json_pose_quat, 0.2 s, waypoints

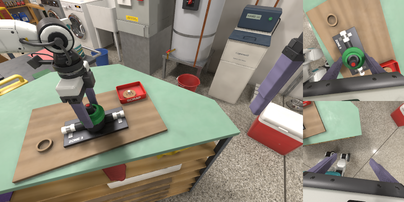R 356 -259 250, 0 0 -100, 0 -100 0, 128. L 452 234 83, 0 0 -100, 99 17 0, 83. Base. Camera 151 6 455, 71 5 -70, 7 -100 0
{"right": {"position": [0.356, -0.259, 0.250], "rotation": [0.000, -1.000, 0.001, 0.000], "gripper": 0.128}, "left": {"position": [0.452, 0.234, 0.083], "rotation": [0.000, -0.646, -0.764, 0.000], "gripper": 0.083}, "base": [0.000, 0.000, 0.000]}

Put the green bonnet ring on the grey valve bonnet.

{"left": {"position": [0.452, 0.234, 0.079], "rotation": [0.000, -0.632, -0.775, 0.000], "gripper": 0.066}}
